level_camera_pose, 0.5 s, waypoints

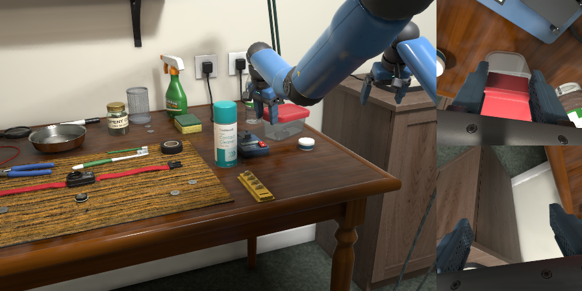R 481 370 1222, 0 90 43, -100 0 -1, 94. L 147 444 1296, 14 95 27, -66 -11 74, 50. Camera 533, -1 39 92, 100 3 0
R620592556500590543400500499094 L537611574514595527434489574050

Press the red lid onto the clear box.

R620592555 L535615574521592532433489574045
